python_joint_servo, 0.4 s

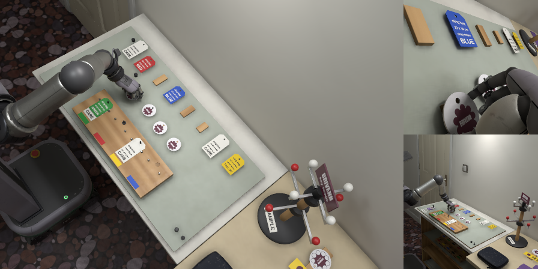R joints 130 17 28 107 90 66 -41, 503 -166 34, 2 -2 -100, 44 -90 2, 34, tips 12 7 104, 12 70 105, 5 37 60, -8 34 53. Torso joints 705. Base. Camera 117 -827 1314, 35 26 -90, 76 -64 11
arm.servo_j([2.265, 0.295, 0.494, 1.866, 1.565, 1.149, -0.724])
arm.gripper.move(0.034)
arm.move_thumb(0.012, 0.007, 0.104)
arm.move_index(0.012, 0.070, 0.105)
arm.move_middle(0.005, 0.037, 0.060)
arm.move_ring(-0.008, 0.034, 0.053)
torso.move(0.705)
base.move(0.000, 0.000, 0.000)

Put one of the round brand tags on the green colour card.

arm.servo_j([2.446, 0.332, 0.522, 2.020, 1.648, 1.208, -0.737])
arm.gripper.move(0.019)
arm.move_thumb(0.012, 0.009, 0.104)
arm.move_index(0.012, 0.067, 0.105)
